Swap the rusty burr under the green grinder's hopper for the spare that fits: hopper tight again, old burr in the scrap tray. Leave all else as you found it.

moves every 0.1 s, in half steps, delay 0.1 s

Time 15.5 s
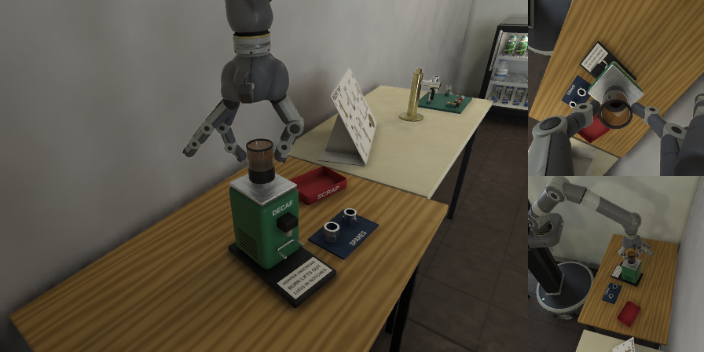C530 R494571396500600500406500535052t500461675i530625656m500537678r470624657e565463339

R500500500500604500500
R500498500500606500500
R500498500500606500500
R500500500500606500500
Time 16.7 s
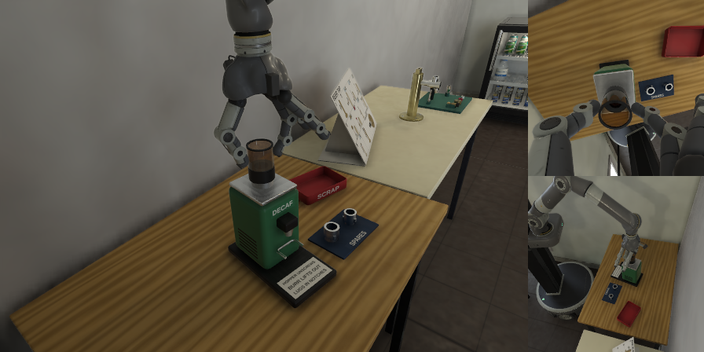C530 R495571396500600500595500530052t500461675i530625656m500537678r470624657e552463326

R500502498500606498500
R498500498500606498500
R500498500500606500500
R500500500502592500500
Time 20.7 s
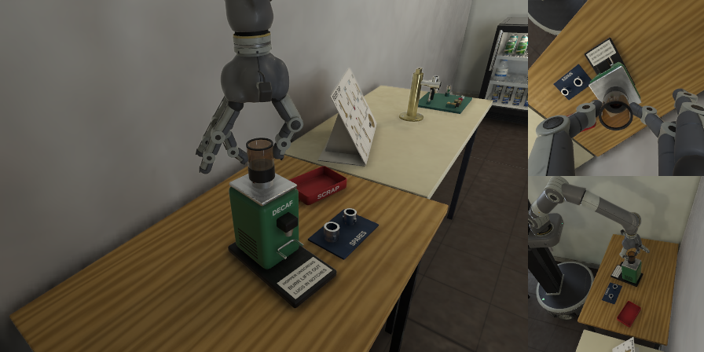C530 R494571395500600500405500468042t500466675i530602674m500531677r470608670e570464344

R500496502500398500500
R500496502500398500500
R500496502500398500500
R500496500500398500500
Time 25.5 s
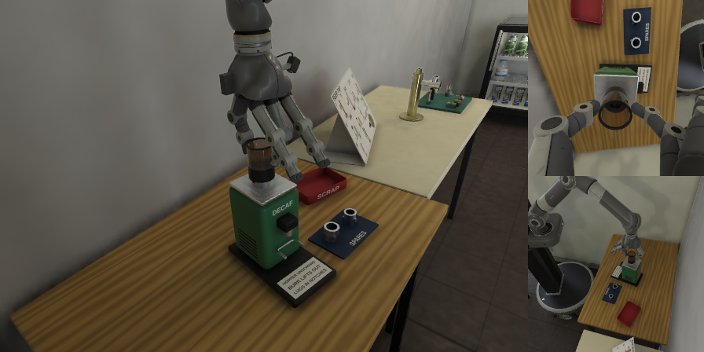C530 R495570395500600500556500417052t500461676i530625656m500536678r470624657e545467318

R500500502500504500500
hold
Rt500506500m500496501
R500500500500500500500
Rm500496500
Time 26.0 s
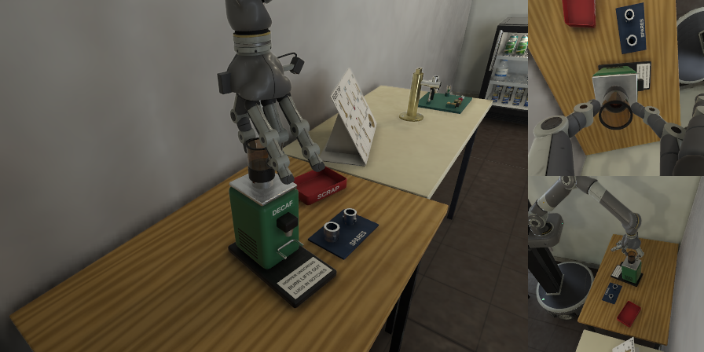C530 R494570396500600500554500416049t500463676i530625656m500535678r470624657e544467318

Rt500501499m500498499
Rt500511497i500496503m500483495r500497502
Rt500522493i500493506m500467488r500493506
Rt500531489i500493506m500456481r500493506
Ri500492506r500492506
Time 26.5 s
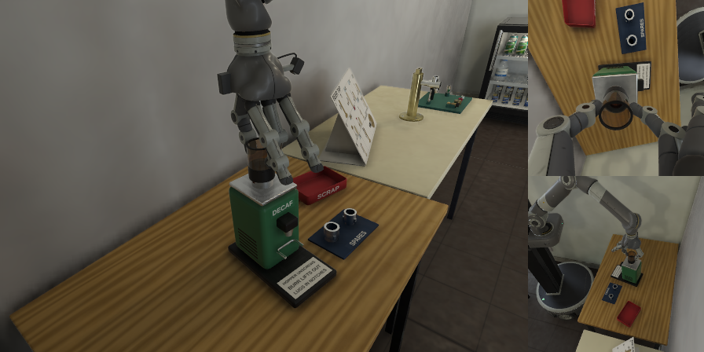C530 R494570396500600500554500416043t500466676i530620661m500532678r470619661e544467318

R502498500500490500500t500531489i500492506m500457481r500492506
R502498500500470500500i500492506r500492506
R502498500500444500500i500492505r500492505
R502498500500416500500t500530489i500492505r500492505e524486522
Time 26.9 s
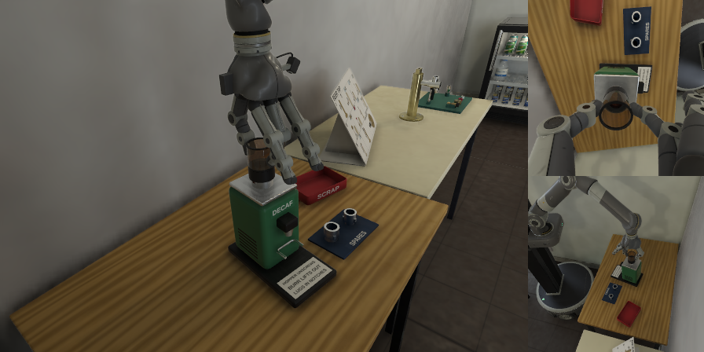C530 R494570396500600500573500431042t500466676i530611668m500532677r470610668e546466319

R502498500500398500500i500492505r500492505
R502498500500394500500i500492505r500492505
R502498500500394500500i500492504r500492504
R502498500500394500500
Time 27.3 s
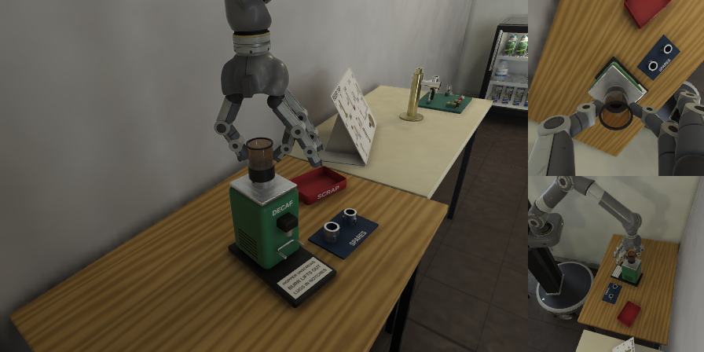C530 R494570396500600500600500504042t500466676i530601674m500532677r470600674e551464324

R502498500500394500500
R502498500500394500500i500496502r500497501
R502498500500394500500
R502498502500394500500
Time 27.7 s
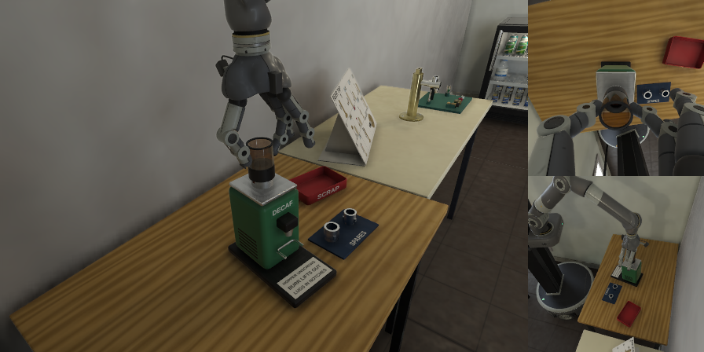C530 R494570396500600500565500576042t500466676i530596676m500532677r470596676e556462329

R502498502498394500500e528500528
R502496502498394500500
R502496502500394502500
R502496502500394502500
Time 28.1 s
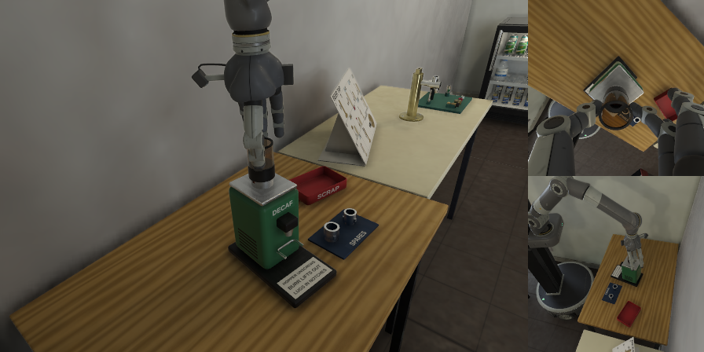C530 R494570396500600500489500599042t500466676i530594677m500532677r470595676e561462334

R502494502500394500500
R500494502500394500500
R500494502500402500500
R500492502500420500500
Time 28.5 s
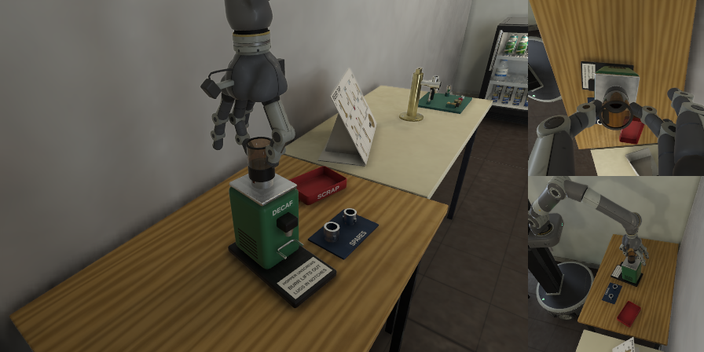C530 R494570396500600500421500562042t500466676i530594677m500532677r470595676e565463338

R500496500500444500500
R500500498500474500500
hold
hold
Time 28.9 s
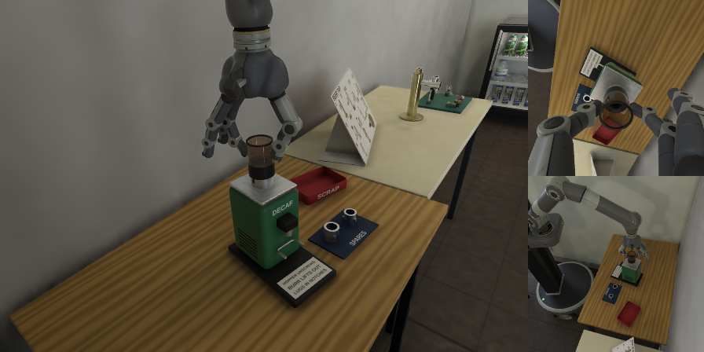C530 R494569396500600500408500539042t500466676i530594677m500532677r470595676e566463339

hold
hold
R500494500
R500488500
R500476500
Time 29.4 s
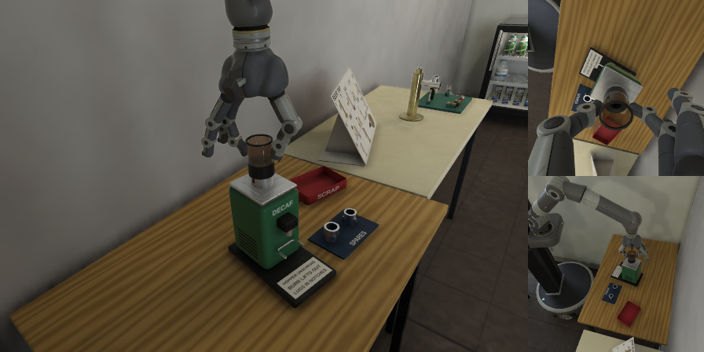C530 R494568396500600500408500540042t500466676i530594677m500532677r470595676e566462339

R498464498
R485448491500508500500
R465446481500518500500
R440480467500526500500
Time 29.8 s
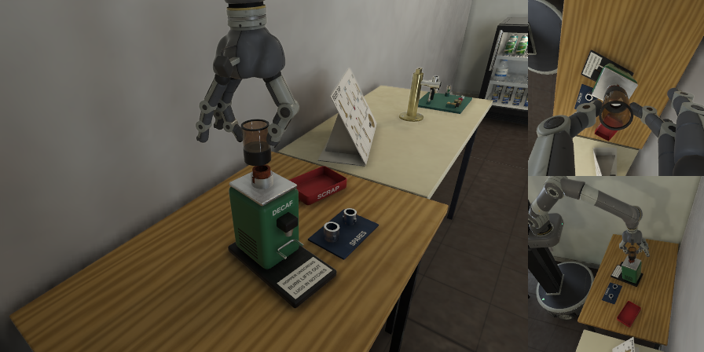C530 R491558394500600500411499546042t500466676i530594677m500532677r470595676e565460336

R423524458500532498500
R427562458500534498500
R439582465500532500500
R452594472500532502500
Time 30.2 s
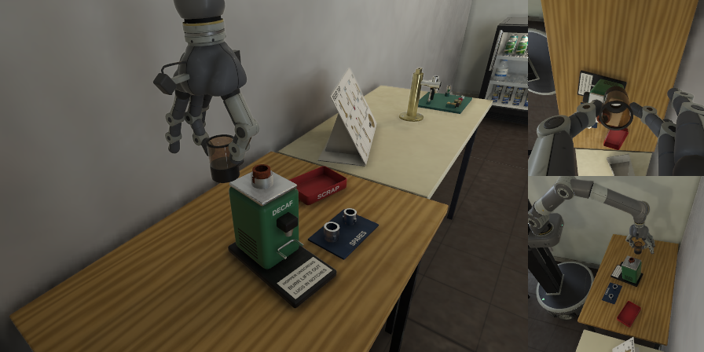C530 R475569385501600500425501566042t500466676i530594677m500532677r470595676e553469334

R460600477500532502500e461550509
R465604481500534502500
R469604483500534502500
R471606484502532502500
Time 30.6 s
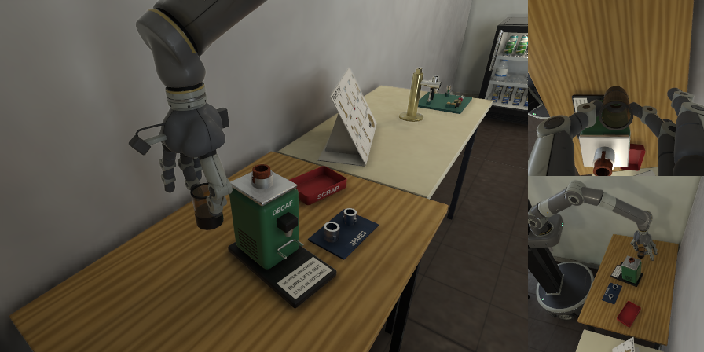C530 R467592381501600499445501583042t500466676i530594677m500532677r470595676e544482336

R475604486502532502500
R481598488500530502500
R486586495500526502500
R494562496502514502500
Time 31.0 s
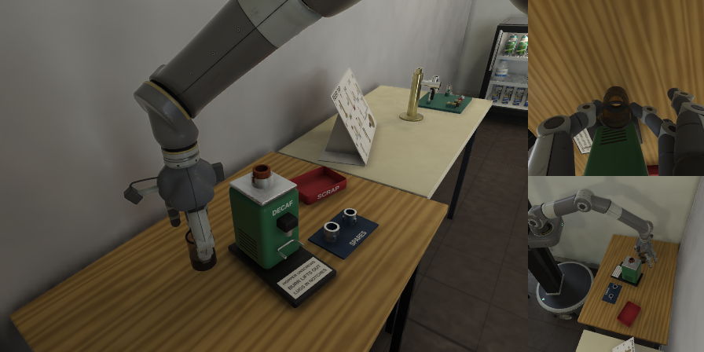C530 R462613378501600499465501594042t500466676i530594677m500532677r470595676e536495336

R498536500
R502516500
R502510500500500500500
hold
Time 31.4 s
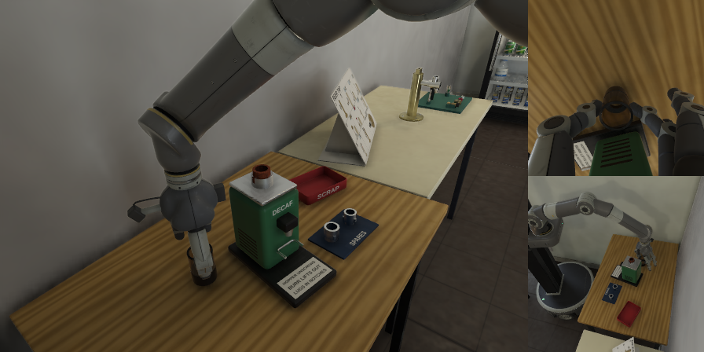C530 R462619378500600500467500594042t500466676i530594677m500532677r470595676e535498336

hold
hold
R500502500
R500506500
R500508500
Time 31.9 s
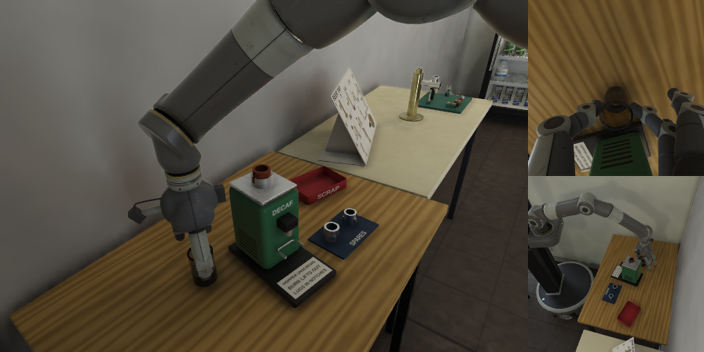C530 R462619378500600500467500594042t500466676i530594677m500532677r470595676e535499336

R500510500
R500510500
R500508500
R500508500
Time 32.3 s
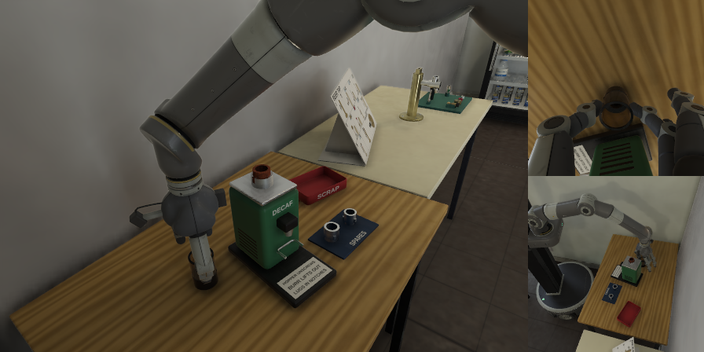C530 R462621378500600500467500594042t500466676i530594677m500532677r470595676e534500336

R500500500
hold
hold
hold
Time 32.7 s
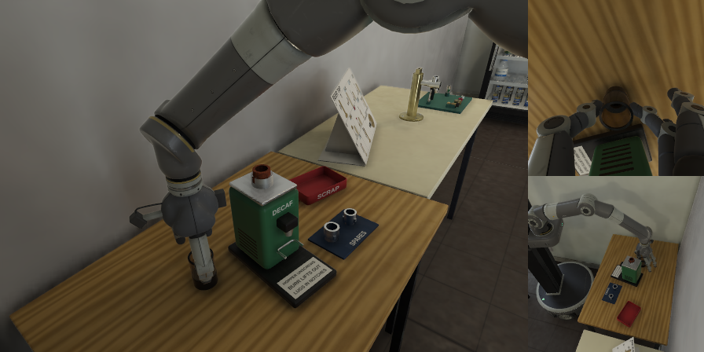C530 R462621378500600500467500594042t500466675i530594677m500532677r470595676e534500336

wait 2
Rt500520494m500470490
Rt500505499m500492499
Rt500499500m500501500
Rt500498500m500502500
Rt500497500m500503500
Rt500497500m500503500
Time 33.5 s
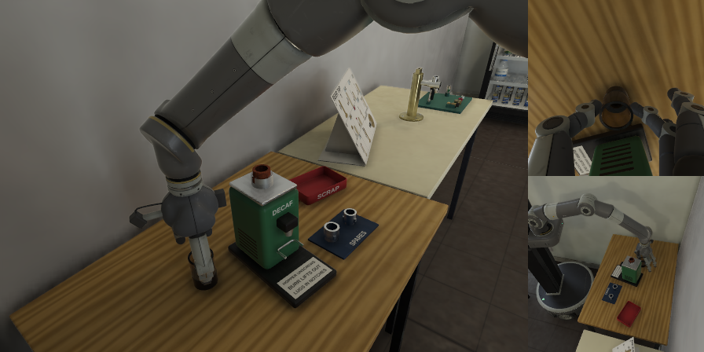C530 R462621378500600500467500594049t500463676i530594677m500536678r470595676e534500336

Rt500497500
Ri500506497r500505497
Rt500498500i500517491r500515492
Ri500517491m500501500r500517491
R500498500t500497500i500516490m500502500r500521487
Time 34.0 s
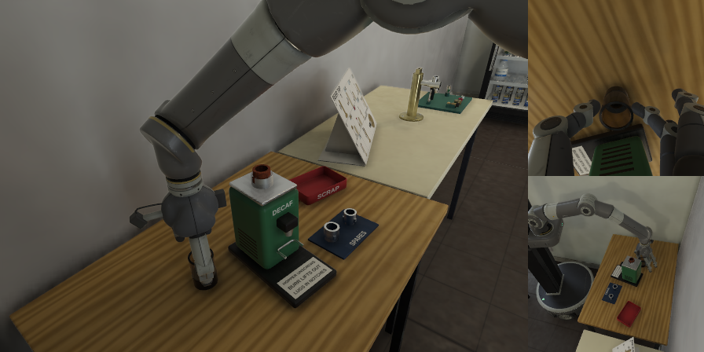C530 R462621378500600500467500594053t500461676i530608670m500537678r470607670e534500336

R500492500i500512491r500516489
R502482500i500510492m500502500r500511491
R502470500i500509492
R500458500500502502500t500501500i500507494m500499500r500503497
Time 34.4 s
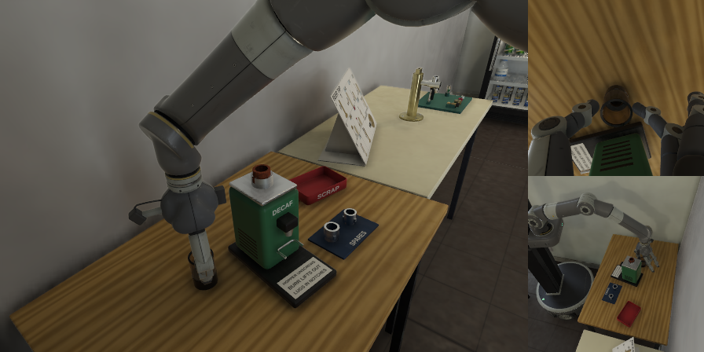C530 R462618378500600500467500594057t500459676i530620660m500539678r470621661e535497336

R500446500502508506500t500509499i500501499m500486498r500502498
R502432500503516512500t500503500i500502498m500497500r500505496
R508424501503524518500t500511498i500497502m500485496r500502498
R512422501504528522500t500499501i500502499m500504501r500505496
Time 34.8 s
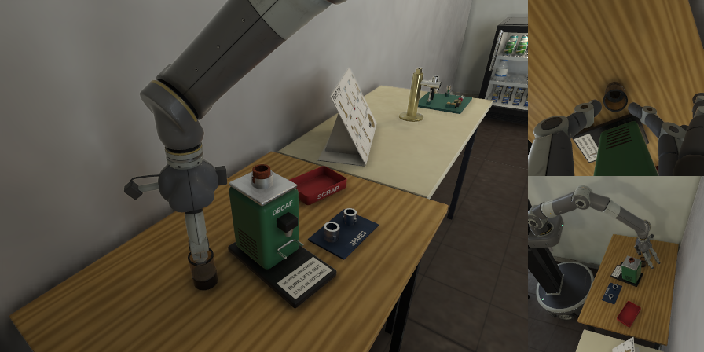C530 R462604378491600503478495597044t500464675i530623658m500531677r470621661e541483333

R514422501504528524500r500505496
R516422499504528522500t500496501
R520424502504528522500r500503497
R526426504504528524500
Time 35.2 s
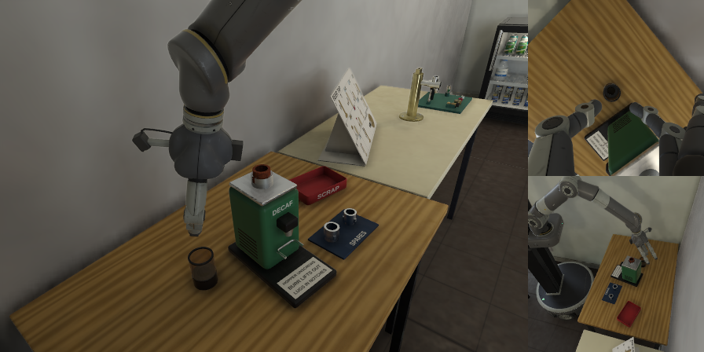C530 R466586379474596511501489599049t500463676i530625657m500535678r470625657e553465327

R532428507504530524500
R536430507504530522500
R540434507504528522500
R545438510504528522500
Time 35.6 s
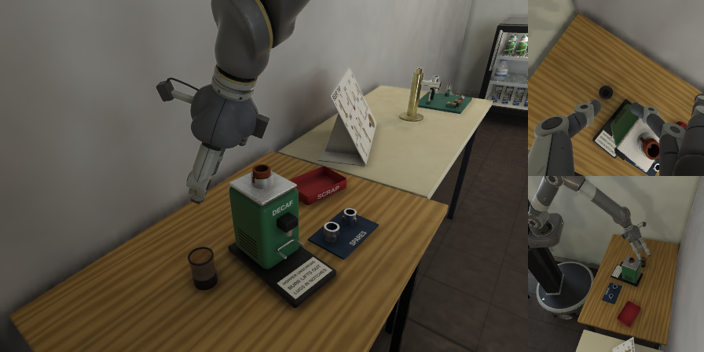C530 R473571380460589522526488596049t500462676i530625657m500535678r470625657e566451319

R555446514504528522500
R561456517504528522500
R567470521504528522500
R570488526504528522500
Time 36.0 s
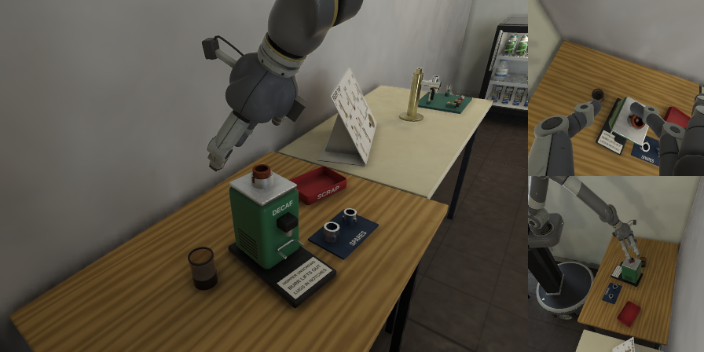C530 R486560384451580534548492587049t500462676i530625657m500535678r470625657e579442313

R568510528504528522500
R558526529504528522500
R538534523505522518500
R519532516503516512500e494512528
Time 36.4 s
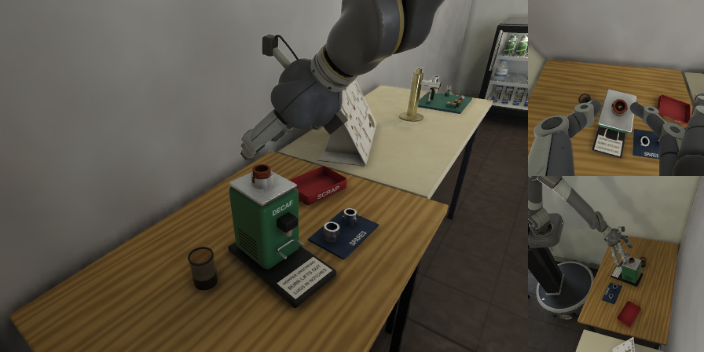C530 R499565390447571547566498576049t500462676i530625657m500535678r470625657e587441318

R505522508501510508500e487510513
R500512502502504504500e491506507
R500504500
hold
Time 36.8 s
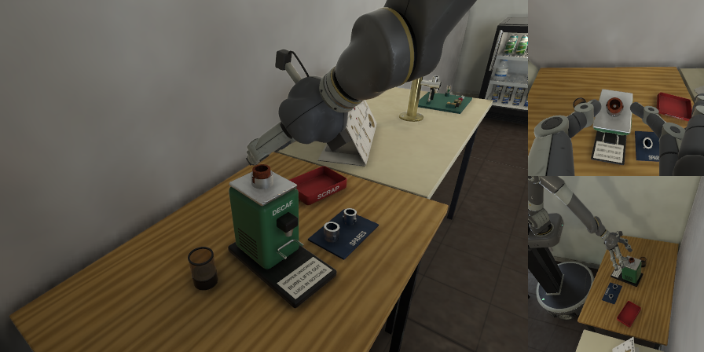C530 R500568391447568550569500572049t500462676i530625657m500535678r470625657e585443321

hold
R500500500
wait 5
R500502500
hold
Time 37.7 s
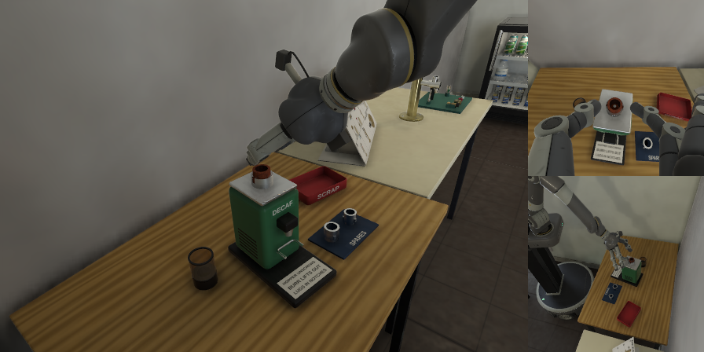C530 R500568391447568550569500573049t500462676i530625657m500535678r470625657e585443321

hold
R498508502t500502500m500498500
R494518506t500503499i500499501m500496499r500499501
R487532511t500508498i500496503m500488497r500495505
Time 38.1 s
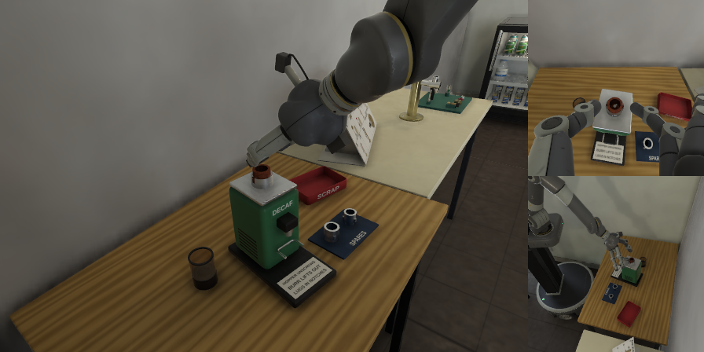C530 R499570392447568550569500573047t500463676i530625657m500534678r470625657e584444322

R485542513t500503499i500499500m500496499r500499501
R489540511t500500501i500501499m500502501r500501499
R491528509m500506502
R496518504t500498501
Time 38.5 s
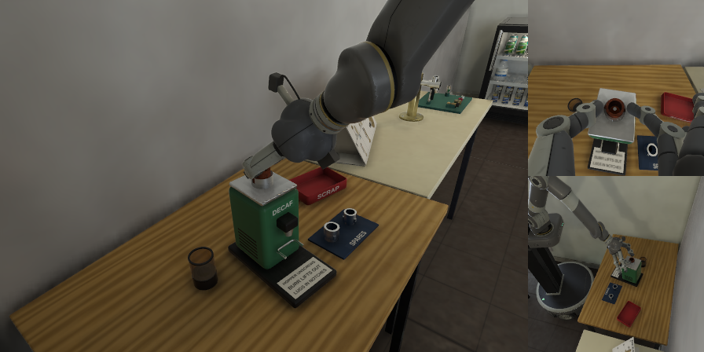C530 R496578395447568550569500573042t500466676i530624657m500531678r470624658e579449329

R496510502
hold
hold
Rt500504500m500496500
Rt500512500m500488500
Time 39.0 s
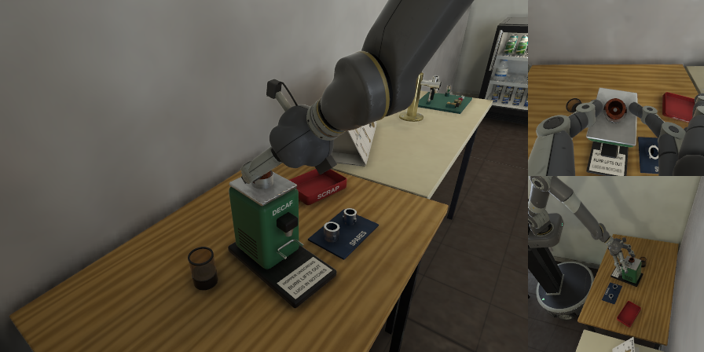C530 R496579395447568550569500573044t500465676i530625657m500532678r470625657e579450330

Rt500507498i500498502m500489497r500498502
Rt500502500i500500499m500498500r500500501
Rt500506498i500499501m500492497r500499501
Rt500517495i500496504m500476492r500497503
